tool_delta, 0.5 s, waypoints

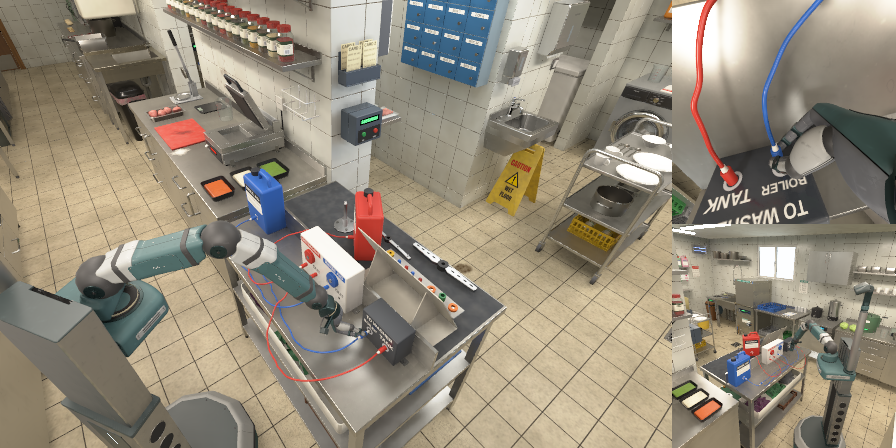R 89 1077 709, 90 39 -19, -30 88 37, 4, tips 14 32 124, 16 58 126, 7 45 63. Base. Camera 1138, 0 64 77, 100 -1 0

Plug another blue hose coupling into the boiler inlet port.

R491500507500500500496t502511497i502489497m500500500 B500500500
